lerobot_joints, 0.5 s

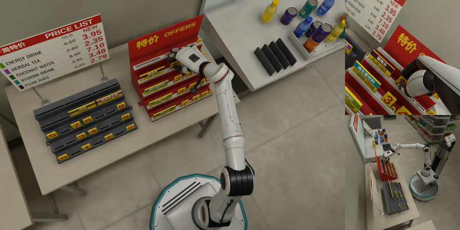R joints 32 10 87 34 50 -74, 705 -230 208, 34 2 -94, 93 9 35, 12, tips 24 69 172, 30 103 179, 6 101 179, -13 47 95, -28 47 89. Torso joints 262. Base. Camera 223 278 1353, 24 -28 -93, -58 -81 9
{"j1.pos": 31.8, "j2.pos": 9.5, "j3.pos": 86.9, "j4.pos": 34.2, "j5.pos": 50.2, "j6.pos": -74.5, "grip.pos": 9, "thumb_x.pos": 23.8, "thumb_y.pos": 69.1, "thumb_z.pos": 171.8, "index_x.pos": 29.9, "index_y.pos": 103.1, "index_z.pos": 179.1, "middle_x.pos": 6.0, "middle_y.pos": 101.2, "middle_z.pos": 178.5, "ring_x.pos": -12.8, "ring_y.pos": 46.8, "ring_z.pos": 95.5, "little_x.pos": -28.0, "little_y.pos": 47.5, "little_z.pos": 89.1, "t1.pos": 262.0, "forward.pos": 0.0, "left.pos": 0.0, "turn_left.pos": 0.0}

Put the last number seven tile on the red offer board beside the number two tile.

{"j1.pos": 30.9, "j2.pos": 9.0, "j3.pos": 83.0, "j4.pos": 29.3, "j5.pos": 53.2, "j6.pos": -69.8, "grip.pos": 8, "thumb_x.pos": 24.0, "thumb_y.pos": 68.8, "thumb_z.pos": 171.8, "index_x.pos": 29.9, "index_y.pos": 104.1, "index_z.pos": 178.0, "middle_x.pos": 4.3, "middle_y.pos": 98.7, "middle_z.pos": 178.7, "ring_x.pos": -13.5, "ring_y.pos": 46.4, "ring_z.pos": 95.4, "little_x.pos": -26.6, "little_y.pos": 47.8, "little_z.pos": 89.1, "t1.pos": 261.9, "forward.pos": -0.1, "left.pos": -0.2, "turn_left.pos": 0.0}
